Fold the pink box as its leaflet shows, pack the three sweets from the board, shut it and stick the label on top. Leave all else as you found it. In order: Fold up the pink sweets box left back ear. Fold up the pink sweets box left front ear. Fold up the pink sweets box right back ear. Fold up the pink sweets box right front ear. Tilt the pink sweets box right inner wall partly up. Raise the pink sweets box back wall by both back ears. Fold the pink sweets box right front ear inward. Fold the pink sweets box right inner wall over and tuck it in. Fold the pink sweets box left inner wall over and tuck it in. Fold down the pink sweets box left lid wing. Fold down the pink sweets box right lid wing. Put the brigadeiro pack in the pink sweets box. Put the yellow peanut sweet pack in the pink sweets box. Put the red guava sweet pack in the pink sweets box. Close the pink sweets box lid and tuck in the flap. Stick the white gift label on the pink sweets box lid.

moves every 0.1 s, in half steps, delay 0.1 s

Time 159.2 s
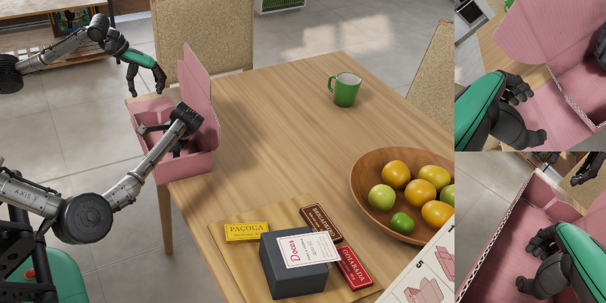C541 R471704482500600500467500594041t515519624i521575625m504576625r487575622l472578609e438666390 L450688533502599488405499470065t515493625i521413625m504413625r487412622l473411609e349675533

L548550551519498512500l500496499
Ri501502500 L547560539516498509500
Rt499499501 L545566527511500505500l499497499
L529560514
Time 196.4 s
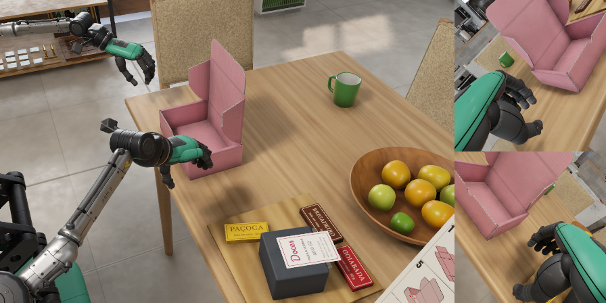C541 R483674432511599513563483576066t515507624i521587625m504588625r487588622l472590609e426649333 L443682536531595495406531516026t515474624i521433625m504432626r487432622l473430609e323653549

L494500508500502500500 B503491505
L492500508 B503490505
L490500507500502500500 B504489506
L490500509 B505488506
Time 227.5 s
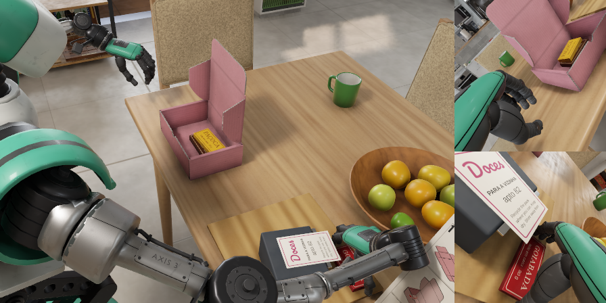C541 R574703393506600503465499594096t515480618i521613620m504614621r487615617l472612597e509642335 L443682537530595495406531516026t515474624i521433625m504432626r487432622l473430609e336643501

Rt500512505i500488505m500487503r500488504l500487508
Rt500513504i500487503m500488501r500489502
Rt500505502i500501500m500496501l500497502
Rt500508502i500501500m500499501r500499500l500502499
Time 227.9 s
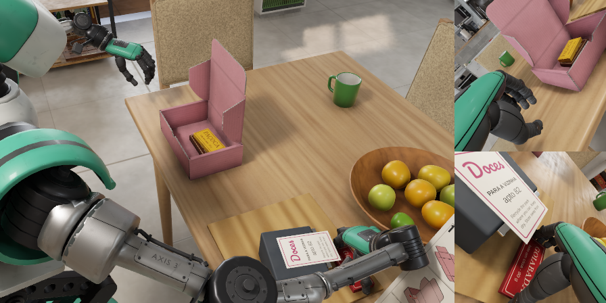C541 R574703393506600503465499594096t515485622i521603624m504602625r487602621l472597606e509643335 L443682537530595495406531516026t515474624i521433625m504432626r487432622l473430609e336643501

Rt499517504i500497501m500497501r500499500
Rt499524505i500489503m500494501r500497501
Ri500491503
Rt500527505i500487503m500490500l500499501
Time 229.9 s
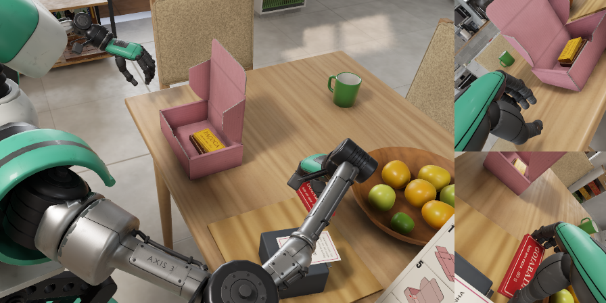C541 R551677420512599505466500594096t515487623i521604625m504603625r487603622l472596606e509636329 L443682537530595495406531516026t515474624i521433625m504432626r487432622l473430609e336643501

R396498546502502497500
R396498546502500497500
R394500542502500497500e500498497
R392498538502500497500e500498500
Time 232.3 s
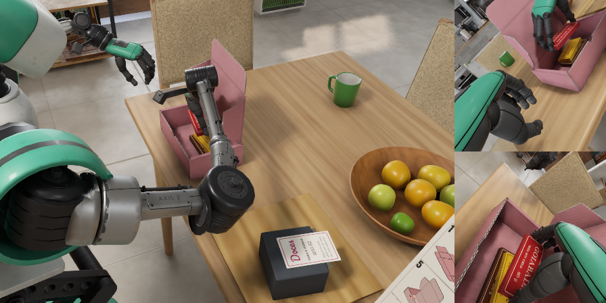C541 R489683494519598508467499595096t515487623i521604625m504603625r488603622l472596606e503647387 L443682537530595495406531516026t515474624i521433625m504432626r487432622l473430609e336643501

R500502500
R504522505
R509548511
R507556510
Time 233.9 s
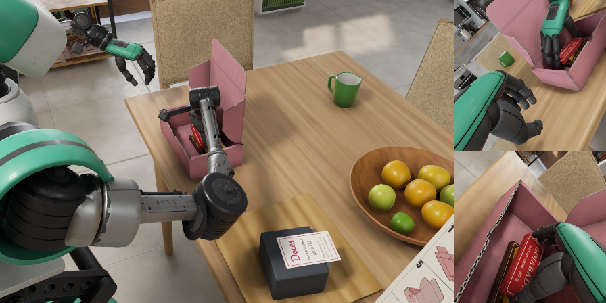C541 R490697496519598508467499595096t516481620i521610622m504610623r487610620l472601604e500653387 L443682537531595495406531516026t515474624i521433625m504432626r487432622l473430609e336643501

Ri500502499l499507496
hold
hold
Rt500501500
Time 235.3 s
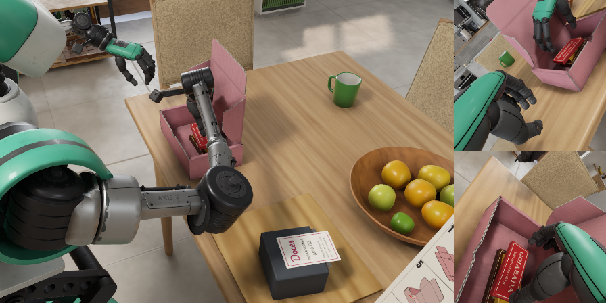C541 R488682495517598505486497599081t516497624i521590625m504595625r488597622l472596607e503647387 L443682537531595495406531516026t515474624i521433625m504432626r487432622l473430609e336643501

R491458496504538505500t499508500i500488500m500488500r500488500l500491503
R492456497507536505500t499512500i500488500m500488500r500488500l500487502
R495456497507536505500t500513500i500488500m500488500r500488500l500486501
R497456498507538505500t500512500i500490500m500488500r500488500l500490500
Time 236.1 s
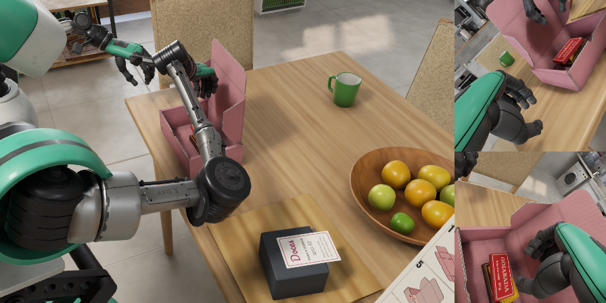C541 R486665494513599507538488592033t515522624i521569625m504570625r488571622l472573609e501645392 L443682537530595495406531516026t515474624i521433625m504432626r487432622l473430609e336643501

R498452499508538503500t500501500i500499500l500498500e493478527
R498450499507536500500t500501500l500499500e490478527
R500444500507536500500t501509498i500497499m500498499e487474532
R503440502507538497500t500501500i500501500m500500499
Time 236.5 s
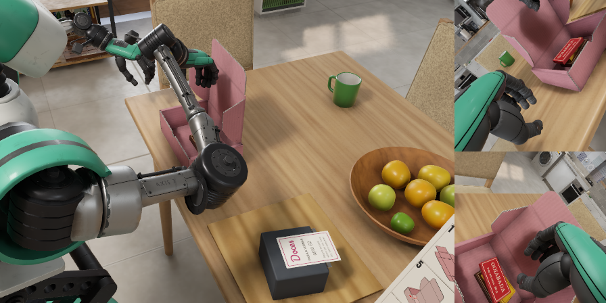C541 R486655494513599510561484578027t515525624i521567625m504568625r488569622l473571609e500640397 L443682537530595495406531516026t515474624i521433625m504432626r487432622l473430609e336643501

R508438503507538497500t500500501m500501500e487458535
R508438506507536497500m500501501e490440532
R511440505508536496500e492430529
R516444509506536495500e489428526
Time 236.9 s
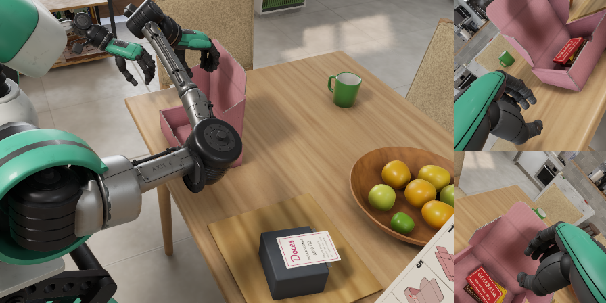C541 R488642495518598511579479558028t515525625i521568625m504569626r488569622l473571609e497630404 L443682537530595495406531516026t515474624i521433625m504432626r487432622l473430609e336643501

R530452514506532495500e489432519
R544458521507524493500e491442513
R568468531507514490500e495462504
R579480537504506491500
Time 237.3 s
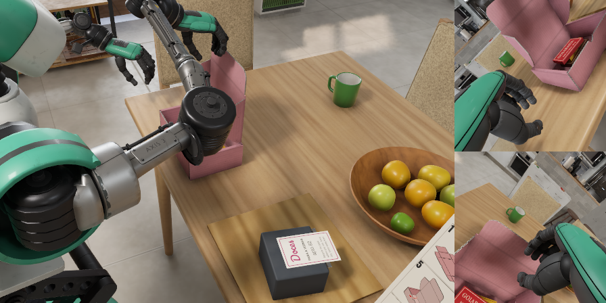C541 R497634499524596512587473542028t515525625i521568625m504568626r488569622l473571609e495618407 L443682537531595495406531516026t515474624i521433625m504432626r487432622l473430609e336643501

R559488527505500493500
R525496510502498497500
hold
hold
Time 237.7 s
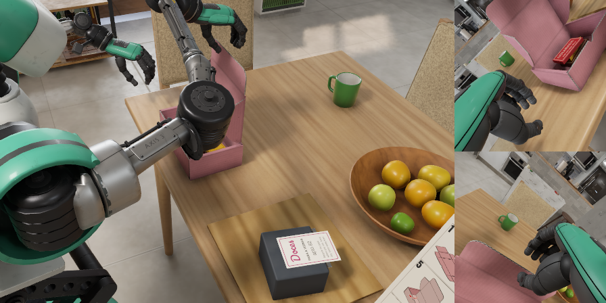C541 R505632503527595513586470542028t515525625i521568625m504568626r488569622l473571609e495617407 L443682537530595495406531516026t515474624i521433625m504432626r487432622l473430609e336643501

R503516502499500502500
R510532507498502506500
R508538506
R503534502
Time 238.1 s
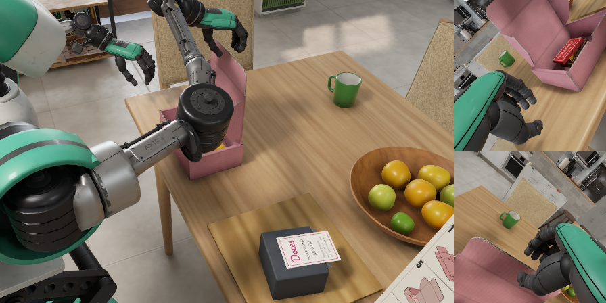C541 R506637504524596512587473541028t515525625i521568625m504568626r488569622l473571609e495619408 L443682537530595495406531516026t515474624i521433625m504432626r487432622l473430609e336643501

R498522499
hold
hold
Rt500504500i500498500m500497500r500497500l500497500
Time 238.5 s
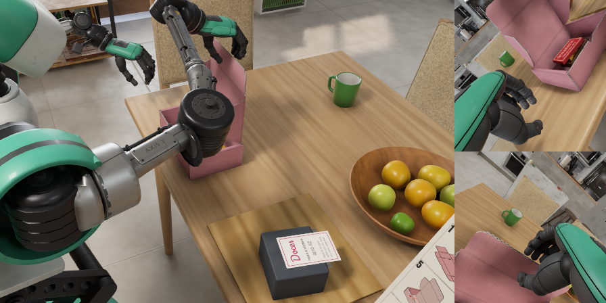C541 R506640504525596512587473541028t515525625i521568625m504568626r488569622l473571609e495621407 L443682537531595495406531516026t515474624i521433625m504432626r487432622l473430609e336643501

Rt500507500i500496500m500494500r500495500l500495500
Ri500495500r500495500l500495500
Rt500506499i500495500m500494499r500495500l500494500
Rt500506500i500495500m500494500r500495500l500494500
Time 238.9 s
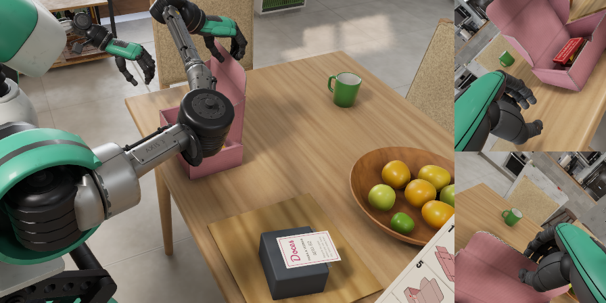C541 R506640504525596512587473541015t515532625i521563625m504562625r488563622l473565609e495621407 L443682537530595495406531516026t515474624i521433625m504432626r487432622l473430609e336643501

Rt500505500i500495500m500495500r500495500l500494500
Rt500504500i500495500m500495500r500495500l500494500
Rt500505500i500495500m500494500r500495500l500494500
Rt500505500i500495500m500495500r500495500l500494500
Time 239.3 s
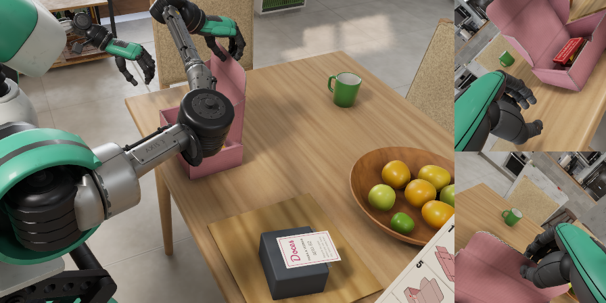C541 R506640504525596512587473541003t515538625i521557625m504555626r488557622l472557610e495621407 L443682537530595495406531516026t515474624i521433625m504432626r487432622l473430609e336643501

Rt500505500i500495500m500495500r500495500
Rt500500499i500495500m500500499r500499500
Rt501513496i500496498m500496498r500498499
Rt502524490i500491495m500494496r500497498l500498499
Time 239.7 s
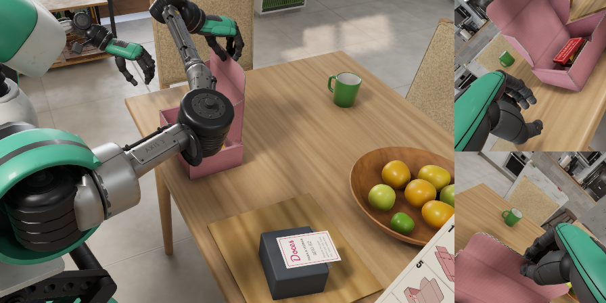C541 R505640504524596512587473541000t515538625i521553626m504554626r487554622l472554610e495621407 L443682537531595495406531516026t515474624i521433625m504432626r487432622l473430609e336643501

Rt503532485i499488493m501491496r500496498
R500500500502500497500t503530486i499487494r501496498l501498499
R493500495508500486500
R484500491512500472500
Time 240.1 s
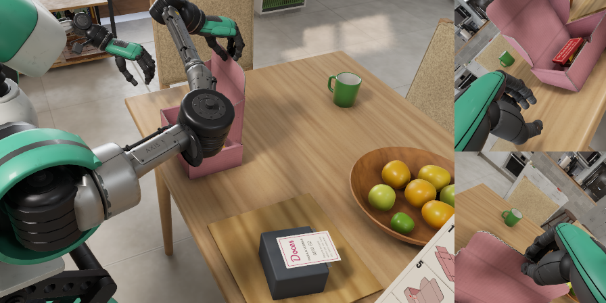C541 R505640504528595514586469541000t515541624i521554625m505553626r488554622l472553609e496622407 L443682537530595495406531516026t515474624i521433625m504432626r487432622l473430609e336643501

R476502488517500466500t503528487i499486494m500491495l500499500
R474504489518500464500e509504491
R474508489518500464500e506502495
R474510489518502464500e501504498
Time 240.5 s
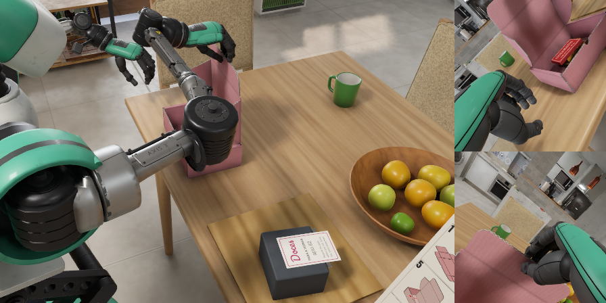C541 R501640502550583524574444537000t516541624i521555625m504554626r488554621l472553609e498623405 L443682537530595495406531516026t515474624i521433625m504432626r487432622l473430609e336643501

R473514486518502464500
R473518486518500464500
R473524486517500466500
R475528487517502466500
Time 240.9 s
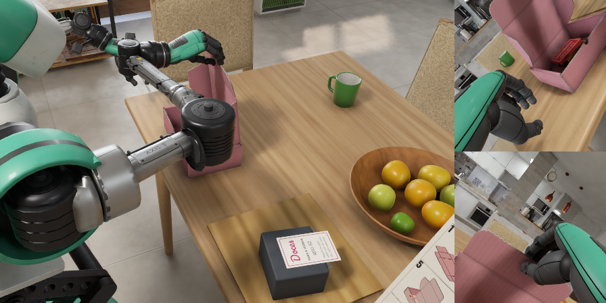C541 R496642500569564534557423529000t516542624i521555626m504554626r488555622l473554610e497624405 L443682537531595495406531516026t515474624i521433625m504432626r487432622l473430609e336643501

R479534488517502466500
R484538488520500465500
R488540489520500465500t503526488i499483493l500497499
R491542491519500467500e483552507
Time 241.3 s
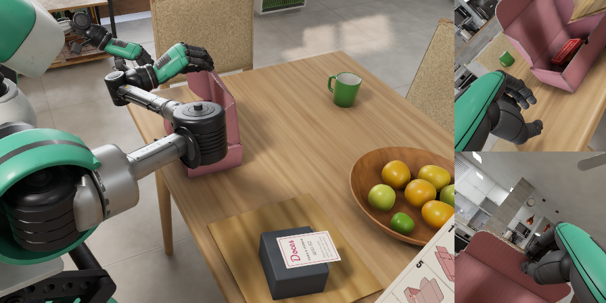C541 R491646497583539540535408518000t516542624i521555625m504554626r488555621l473555610e493628408 L443682537531595495406531516026t515474624i521433625m504432626r487432622l473430609e336643501

R495542494519500467500e482570502
R496546495519500467500e478576497
R499550494520500465500e473574496
R502556497520500465500e466576496
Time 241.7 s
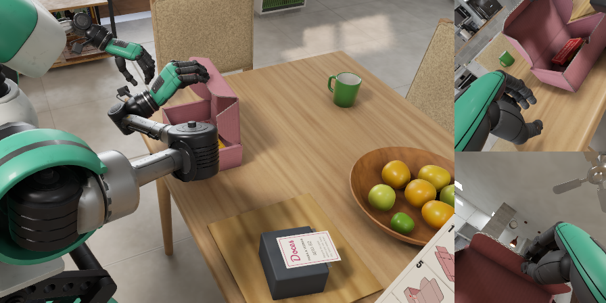C541 R490653497589513543511401506000t516541625i522554625m504554625r488554621l473553609e489642408 L443682537531595495406531516026t515474624i521433625m504432626r487432622l473430609e336643501

R512560501516500467500e463572496
R520558507511500474500t503528487i498486494r500497499l499500500e461562497
R518540506508500486500e471538499
R510522503e487518501
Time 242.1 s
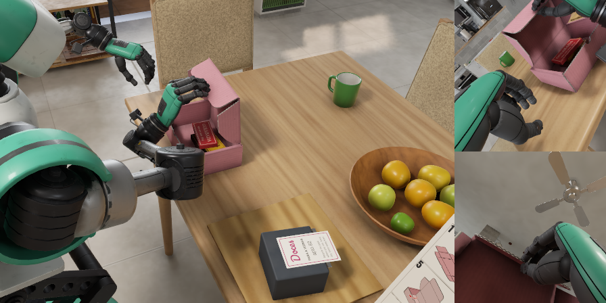C541 R492661497590491543491400496000t516541625i521554625m504555625r488554621l472553609e482653408 L443682537531595495406531516026t515474624i521433625m504432626r487432622l473430609e336643501

hold
R506510499498502503500
R507510500
hold
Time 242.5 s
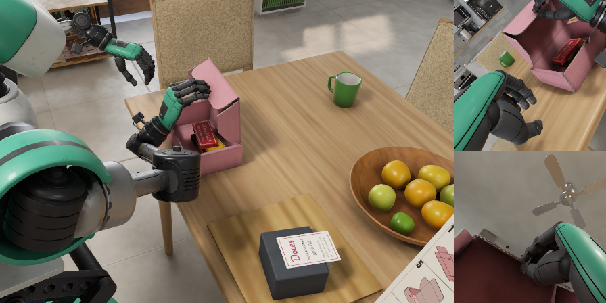C541 R491661497590489543490401495000t515541625i521554625m504555625r487554621l472553609e482653408 L443682537531595495406531516026t515474624i521433625m504432626r487432622l473430609e336643501

hold
R493484500492506519500t502522491i499489496m500491497r500498499e510502490
R482462497485510531500t501508498i500496499m500497499r500499500e514508483
R478452497482508539500t500499500i500501500m500501500r500501500e513516478
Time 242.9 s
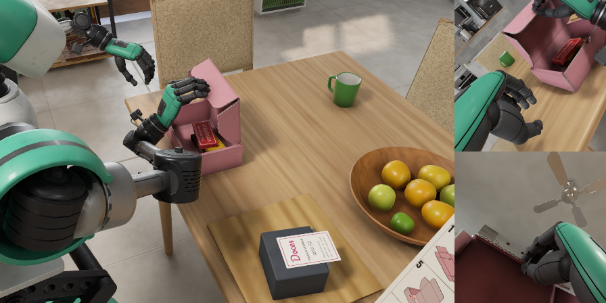C541 R490659497591496541496400498000t515541625i521554625m504554625r487554621l472553609e482654408 L443682537531595495406531516026t515474624i521433625m504432626r487432622l473430609e336643501

R482456494484504540500t501499500i500502500m500503500r500502500l500502500e506524477
R488460496484502540500t501498500i500502500m500503500r500503500l500503500e501524481
R495462497483500537500t500498500i500502500m500503500r500503500l500503500
R500462497484500536500t500493500i500505500m500506500r500505500l500506500
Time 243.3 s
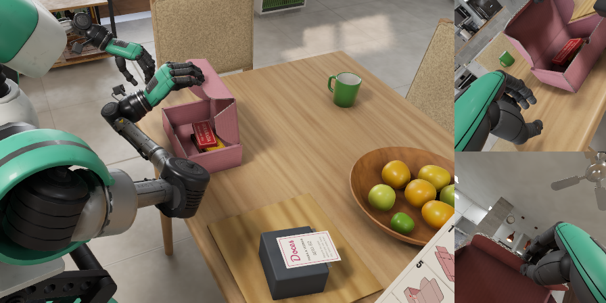C541 R487651496588529537527404512004t515538625i521557626m504558625r487557621l472555609e484658403 L443682537531595495406531516026t515474624i521433625m504432626r487432622l473430609e336643501

R503460500486500537500t500489500i500513500m500510500r500509500l500510500
R503460500485500538500t500485499i500515499m500513499r500511500l500515501e505472513
R502460501483500537500t500484500i500516500m500513500r500514500l499518501e515452520
R503460502484500536500t500488499m500511500r500511500l500513500e518442523
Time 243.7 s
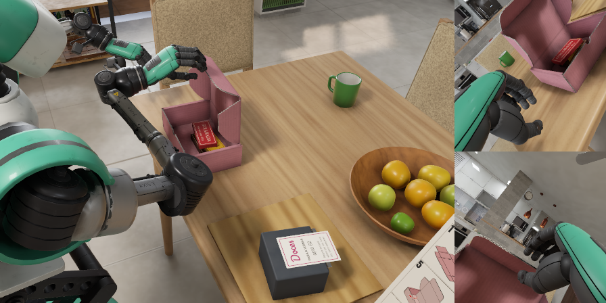C541 R487644496577555533550416522034t515523625i521573625m504572625r487569621l472572610e486652405 L443682537531595495406531516026t515474624i521433625m504432626r487432622l473430609e336643501

R508464503484500536500i500505500m500506500r500508500l500508499e515444520
R515464506486500537500r500504500e516440516
R521466508485500538500t500499500e515438513
R527470510485500538500e515440510
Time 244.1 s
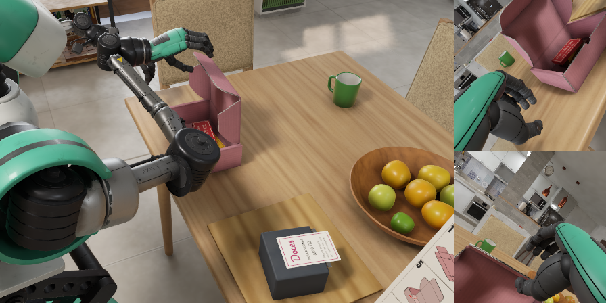C541 R489638497560576526570435530046t515516624i521578625m504577625r487577621l472579609e489641409 L443682537531595495406531516026t515474624i521433625m504432626r487432622l473430609e336643501

R531476512483500537500t500503500i500497500m500498500r500497500l500497500e514440508
R531484512484500536500t500505500i500498500m500499500e512444504
R531492512484500536500t501513498i500494499m500497499r500498500e510448503
R531498512485500538500t500501500i500499500m500500501e507452500
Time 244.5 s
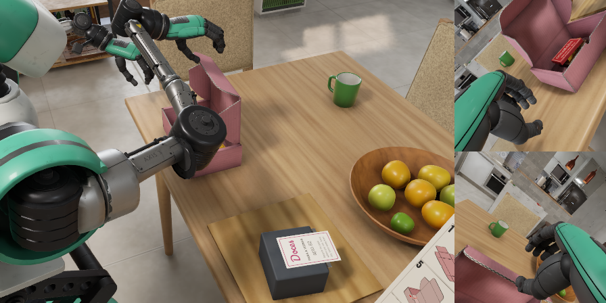C541 R494635499539591516584458536038t515522624i521575625m504576625r487575621l472577609e491629410 L443682537531595495406531516026t515474624i521433625m504432626r487432622l473430609e336643501

R531506512485500538500t500508499i500494500m500497500e507452500
R534508512486500537500t499495501i500501501m500499501e504452501
R535516513486500537500m500499500e500456503
R537520514486500537500i500503500e494460505
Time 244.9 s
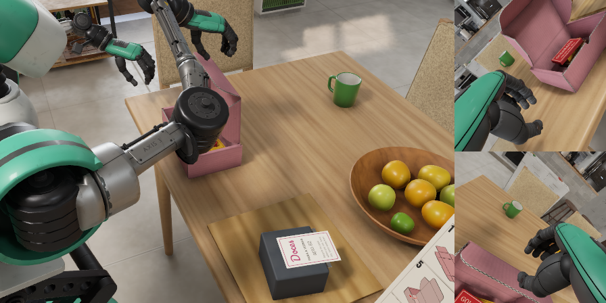C541 R500637501513599505591486538036t515522624i521573626m504574625r487575621l472577609e492620410 L443682537531595495406531516026t515474624i521433625m504432626r487432622l473430609e336643501

R532524513486500534500e488464506
R521516508492500521500
hold
hold
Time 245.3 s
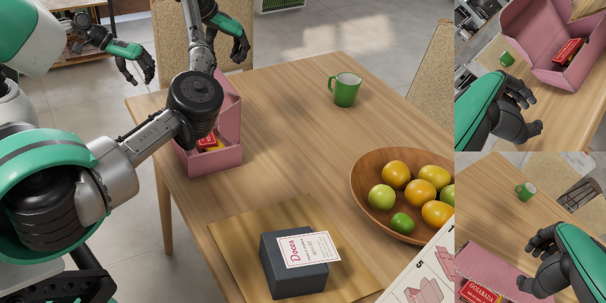C541 R504641503497600499592504539039t515520624i521574625m504574625r487575621l472577609e490615411 L443682537530595495406531516026t515474624i521433625m504432626r487432622l473430609e336643501

R500498500500500500500
hold
hold
hold
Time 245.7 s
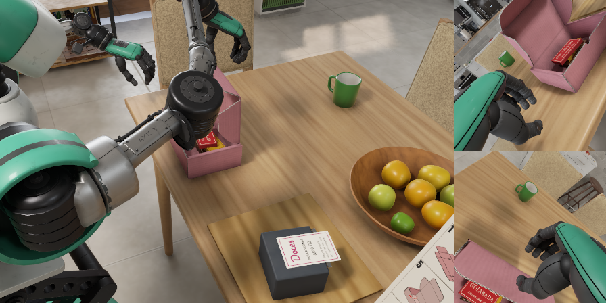C541 R504641503497600499592504539039t515520624i521574625m504574625r487575621l472577609e490615412 L443682537531595495406531516026t515474624i521433625m504432626r487432622l473430609e336643501

hold
hold
R501498498
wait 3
R494524498501500498500i500499500m500499500r500499500l500499500e510500493
R490546497502500497500t500502500i500498500m500498500r500498500l500498500e517502483
R485554494499500502500t501505500e515502486
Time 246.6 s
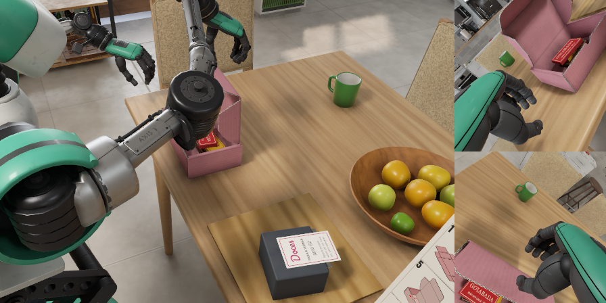C541 R503644503497600499592503539039t515520624i521574625m504574625r487574621l472576609e492615410 L443682537531595495406531516026t515474624i521433625m504432626r487432622l473430609e336643501

R481542492497500508500t500502500i500498500m500498500r500498500l500497500e509498491
R478542489495500511500t500504500i500497500r500497500l500497500e506498495
R480542491495500511500t501514497i499492499m500495499r500497500e505498493
R475542490498500503500t502524493i499487497m500493498e507506493
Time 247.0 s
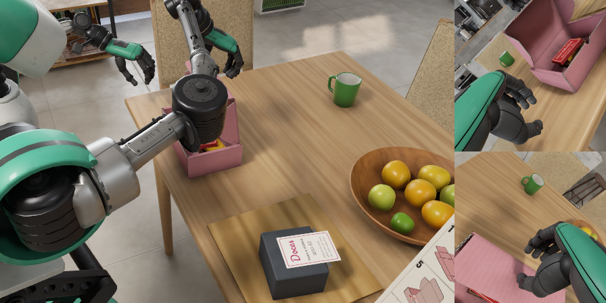C541 R500651502494600498592507539033t515523624i521571625m504572625r487572621l472573609e493615409 L443682537531595495406531516026t515474624i521433625m504432626r487432622l473430609e336643501

R470540486503500492500i500489497m500493498e513512489
R464536484508500479500t499490502i501504501m500502501
R462532485512500469500t499487503i501506502
R460532484514500466500t499485503i500507502m500505502
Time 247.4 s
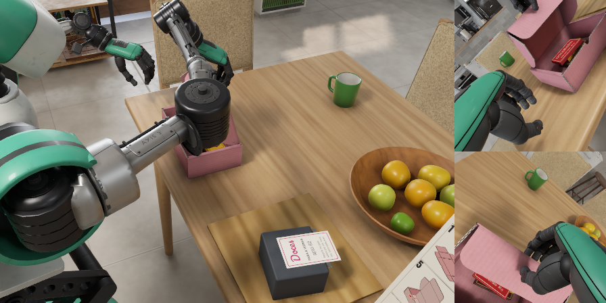C541 R493659499501600501592499538021t515531623i521567625m504567625r487570621l472572609e496616407 L443682536531595495406531516026t515474624i521433625m504432626r487432622l473430609e336643501

R460530484514500466500t500490502m500501501
R462528485513500465500i500501500
R463528486513500465500t500498501i500498500m500499500
R473522490508500479500t500501500i500497499m500497499
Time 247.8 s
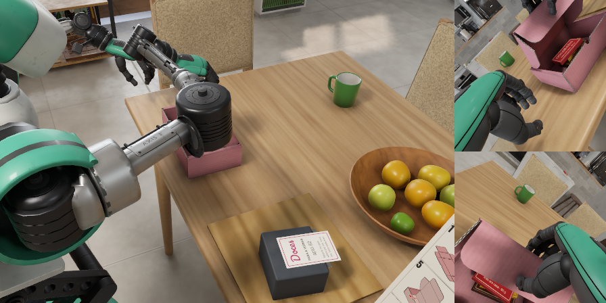C541 R487664496525596510589473537040t515518625i521573626m504572626r487571622l472572609e495618408 L443682537530595495406531516026t515474624i521433625m504432626r487432622l473430609e336643501

R491510496504500491500t500504499i500497499
R500502500t500506499i500497499m500497499
Rr500498500l500498500
Rt501513498i499495499m500496499r500494500l500494500
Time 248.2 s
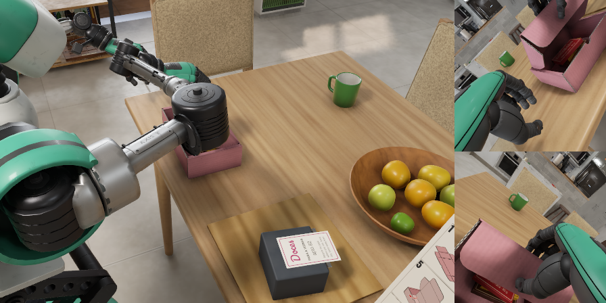C541 R484666495532594513587466536039t515517625i521571625m504571626r487570621l472572609e494618408 L443682537531595495406531516026t515474624i521433625m504432626r487432622l473430609e336643501

R497506498502500497500r500497500
R484518491506500485500r500499500
R473532486511500471500r500498499e484534516
R469540485514500466500t500508499e477552518
